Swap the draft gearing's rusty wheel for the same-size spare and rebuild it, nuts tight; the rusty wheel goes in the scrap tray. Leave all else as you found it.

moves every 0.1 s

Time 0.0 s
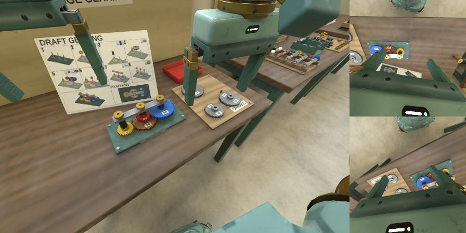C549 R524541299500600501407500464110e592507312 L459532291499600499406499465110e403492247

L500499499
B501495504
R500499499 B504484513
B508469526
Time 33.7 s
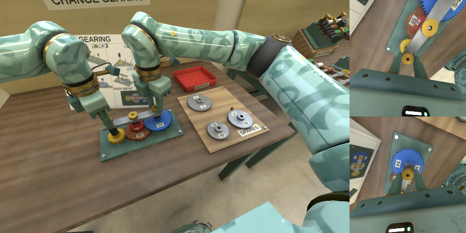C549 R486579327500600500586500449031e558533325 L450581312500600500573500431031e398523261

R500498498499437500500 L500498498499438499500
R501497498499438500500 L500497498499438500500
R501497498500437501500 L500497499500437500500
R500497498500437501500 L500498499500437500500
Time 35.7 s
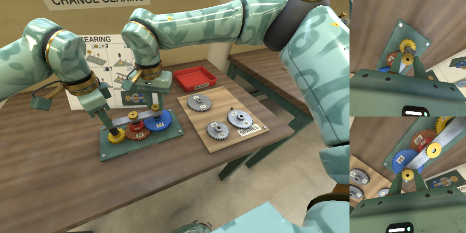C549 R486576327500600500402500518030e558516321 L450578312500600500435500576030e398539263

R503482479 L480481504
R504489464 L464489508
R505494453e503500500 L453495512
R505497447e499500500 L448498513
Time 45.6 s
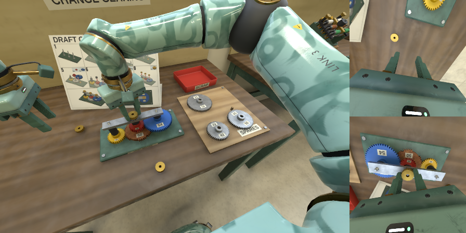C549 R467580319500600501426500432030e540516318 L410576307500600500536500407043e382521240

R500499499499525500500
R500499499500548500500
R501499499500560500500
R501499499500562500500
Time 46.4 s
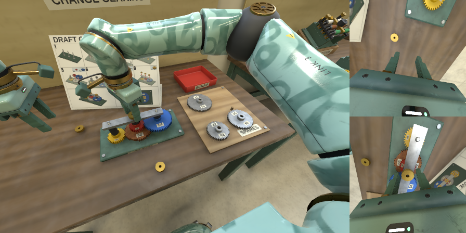C549 R467580319500600500433500574043e540520320 L410576307500600500536500407043e382521240

R500499499500563500500
R500499499501562500500
R501500500501562500500
R501500499500562500500
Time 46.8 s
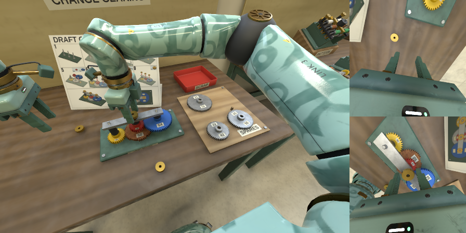C549 R467580319500600500517500599043e540523320 L410576307500600500536500407043e382521240

R500500499500562500500
R500499500500562500500e499512502
R500499500500563500500
R501500500500562500500
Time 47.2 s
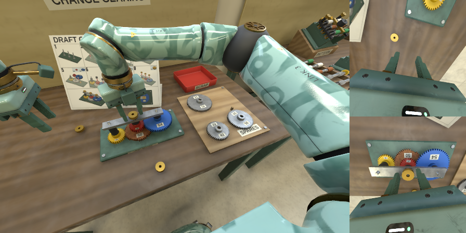C549 R467580319499600500587501549043e540527321 L410576307500600500536500407043e382521240

R500500499500562499500
R500499499500563499500
R500499499501563499500
R501500499501562500500
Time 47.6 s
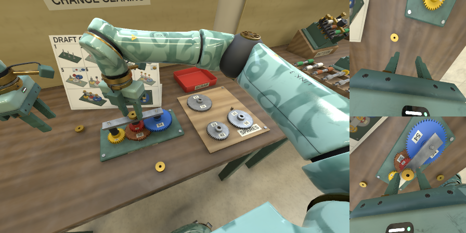C549 R467580319500600500592500462043e540531322 L410576307500600500536500407043e382521240

R500500499501562500500e498515500
R500500500500563500500
R500500499500562500500
R501500499500557500500
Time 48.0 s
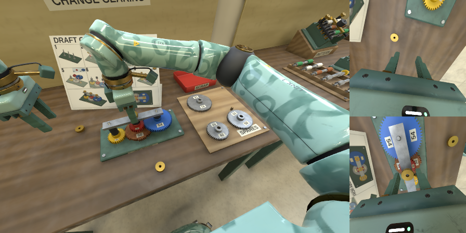C549 R467580320500600500528500404043e539538322 L410576307500600500536500407043e382521240

R500499499500537500500
R500499499500515500500
hold
hold
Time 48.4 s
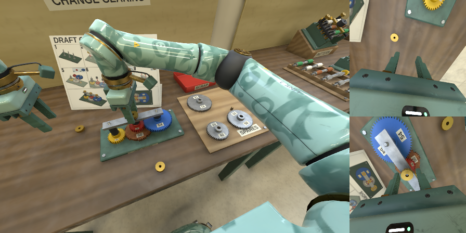C549 R467580319499600500505500400043e539540322 L410576307500600500536500407043e382521240

R501500500500474500483
R501499500500449500500
R500499500500439500500
R500498499500438500500
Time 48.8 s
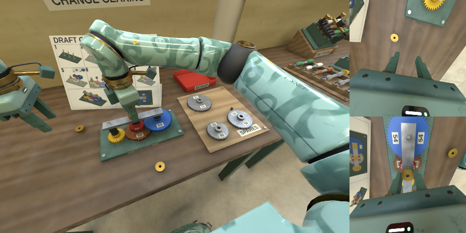C549 R467580320500600500567500426030e539536322 L410576307500600500536500407043e382521240

R500498499500438500500e501489500
R500498499500438500495
R500498499500437500500
R500498499500437500500
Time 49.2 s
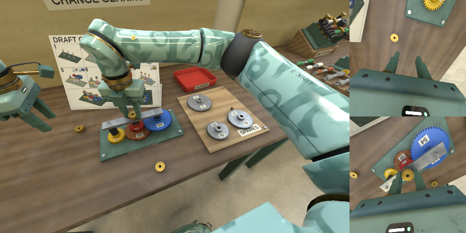C549 R467580319500600500600500507030e540530321 L410576307500600500536500407043e382521240

R500498499500438500500
R500498499500438500500
R500498499500438500500
R500498499500438500500
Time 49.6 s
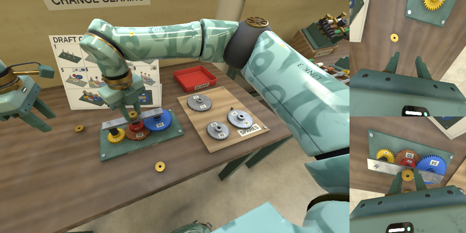C549 R467580319500600501557500582030e540525321 L410576307500600500536500407043e382521240

R500498499499437500500
R500498499499438500500e501495499
R499498499499438500500
R499498499499437501500
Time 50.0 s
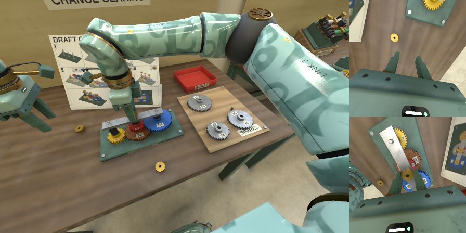C549 R467580319500600500472500596030e540522320 L410576307500600500536500407043e382521240

R499498499499437501500
R500498499500437500500
R500498499500437500500
R500498499500438500500
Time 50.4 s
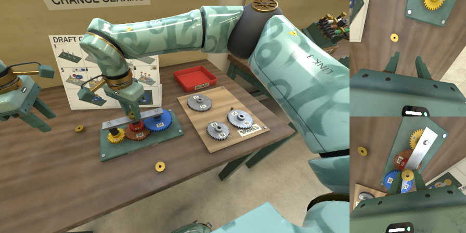C549 R468580320500600501407500537030e540519319 L410576307500600500536500407043e382521240

R500498498499438500500
R500498498499437500500
R500498498499438500500
R500498498500446500513
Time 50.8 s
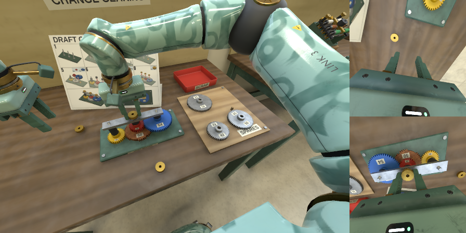C549 R467580319500600500413500451030e540516318 L410576307500600500536500407043e382521239

R500498499500488500500
R500499499500533500500
R501500500500558500500
R501500500500562500500e501509503
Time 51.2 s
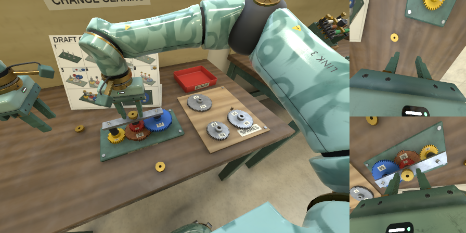C549 R467579319500600500400500493043e540517318 L410576307500600500536500407043e382521240

R501499500500562500500
R500499499500563500500
R500500499500563500500
R500500499501562500500
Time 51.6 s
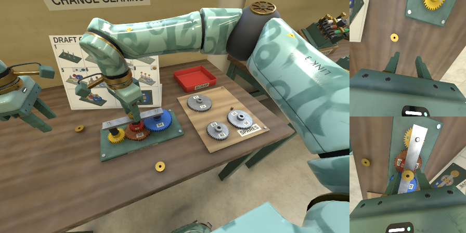C549 R467580319500600500433500574043e540520320 L410576307500600500536500407043e382521240

R501499500500562500500
R501499500500562500500
R500500499500562500500
R500500499501562499500
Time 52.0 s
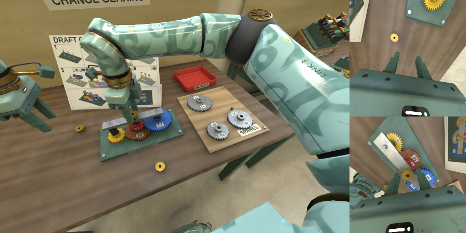C549 R467580319500600500516500599043e540523320 L410576307500600500536500407043e382521240

R500499499501563500500e500511502
R500499499501562500500
R501500500500562500500
R500500500500563500500
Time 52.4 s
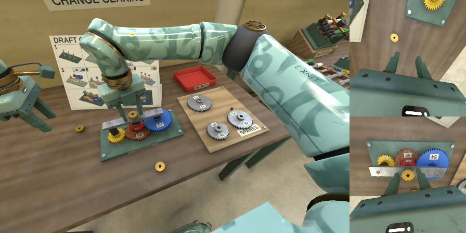C549 R467580320500600500588500548043e540527321 L410576307500600500536500407043e382521240

R500500499500562500500
R500499499500562500500
R501499499500563499500
R501499500500563499500
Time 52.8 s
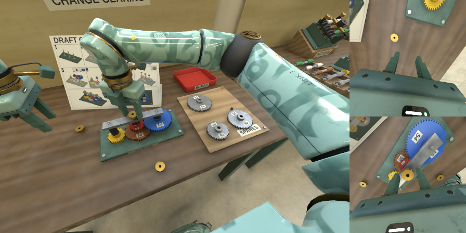C549 R467580319500600500592500461043e540531322 L410576307500600500536500407043e382521240

R500500499501562500500e498515501
R500500499501562500500
R500500499500562500500
R500499500500558500500
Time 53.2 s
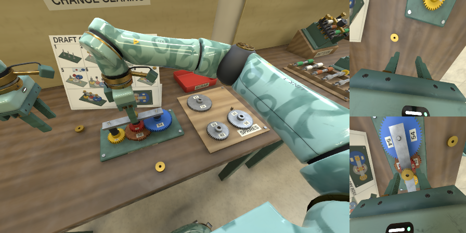C549 R467580319499600500528500404043e539537322 L410576307500600500536500407043e382521240

R501500499500538499500
hold
R500499499500502500500
R500499500
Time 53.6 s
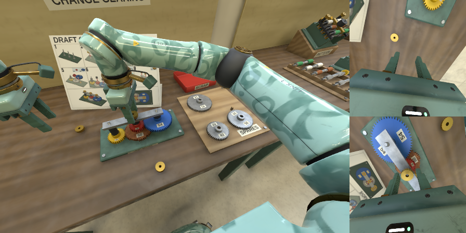C549 R467580319500600500505500400043e539538322 L410576307500600500536500407043e382521240

R500499500500496500482
R500500500500475500500
R500499499500452500500
R501499499500440500500
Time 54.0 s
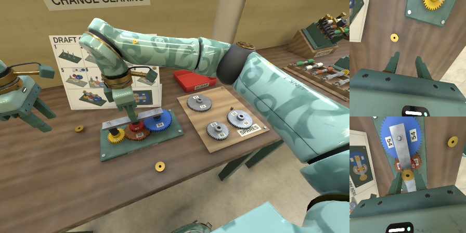C549 R467580320500600500548500412030e539536322 L410576307500600500536500407043e382521240

R501499499500437500500
R500499499500437500500
R500499499500437500500e501491499
R500499499499438500500
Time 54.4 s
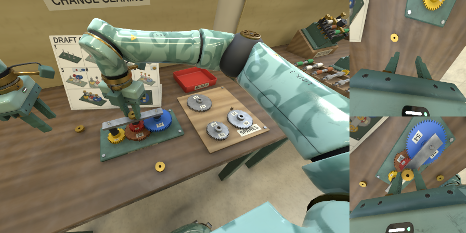C549 R467580320500600501599500484030e540531322 L410576307500600500536500407043e382521240

R500499499499437500500
R500499499500437500500
R500499499500437501500
R500499499499438501500
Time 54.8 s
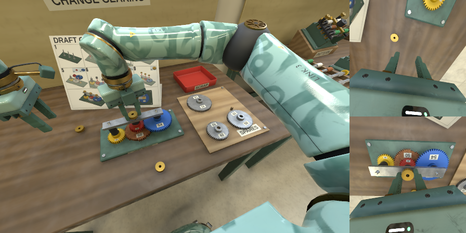C549 R467580320500600500574500567030e540526321 L410576307500600500536500407043e382521240

R500499499500438500500
R500499499500437500500
R499499499499437500500
R499499499499438500500
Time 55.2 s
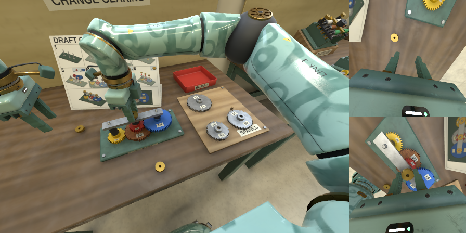C549 R467580320500600500493500600031e540522320 L410576308500600500536500407043e382521240

R499499499499438501500e499495499
R499499499499437501500
R499499499499437500500
R500499499500437500500
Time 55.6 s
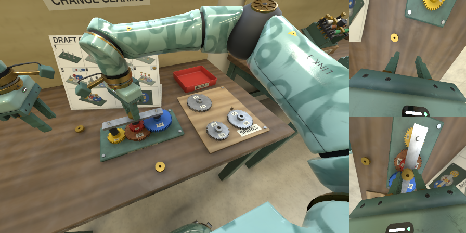C549 R467580320500600501418500557030e540519319 L410576307500600500536500407043e382521240

R500499498499438500500
R500499498499438500500
R500499498500437500500
R500499498500438500500
